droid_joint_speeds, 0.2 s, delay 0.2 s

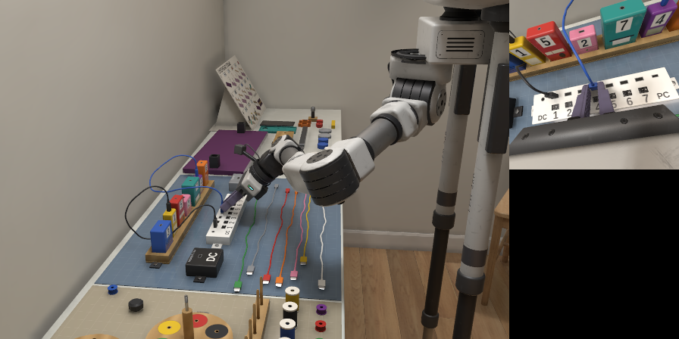R joints -63 79 113 136 -20 -75 -86, 701 -41 811, 71 0 -70, 0 -100 0, 14. Torso joints 632. Base. Camera 422 1215 1381, 15 -93 -34, -99 -15 -2

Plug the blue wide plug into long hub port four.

[0.00, 0.01, -0.02, 0.00, -0.05, 0.03, 0.03, 1.00, -0.002, 0.000, 0.000, 0.00]
